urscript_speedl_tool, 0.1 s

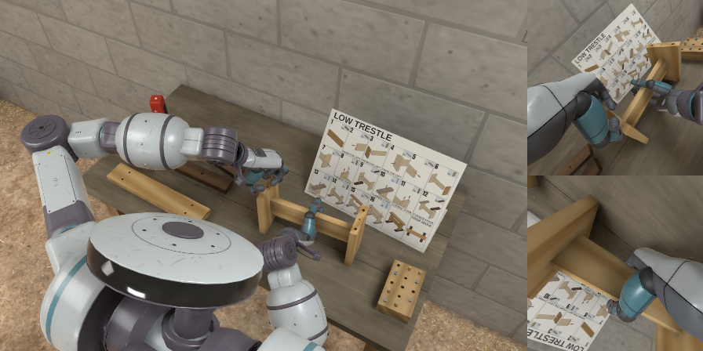R 112 1123 807, 44 -16 88, 7 99 15, 24, tips 21 29 149, 30 81 151, 5 66 151. L -36 1023 812, 0 100 0, -84 0 -54, 7, tips 24 -38 133, 27 -78 135, 9 -55 92. Base. Camera 1222, -3 77 64, 100 4 0

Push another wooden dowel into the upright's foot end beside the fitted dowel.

speedl(in_tool([0.000, 0.000, 0.000, 0.00, 0.00, 0.00]), a=5) # right
rq_move(235) # right
set_thumb([0.000, 0.000, 0.000]) # right
set_index([0.000, 0.000, 0.000]) # right
set_middle([0.000, 0.000, 0.000]) # right
speedl(in_tool([-0.004, 0.002, 0.043, 0.00, 0.00, 0.00]), a=5) # left
rq_move(240) # left
set_thumb([0.000, 0.000, 0.000]) # left
set_index([0.000, 0.000, 0.000]) # left
set_middle([0.000, 0.000, 0.000]) # left
set_base([0.000, 0.000, 0.00])
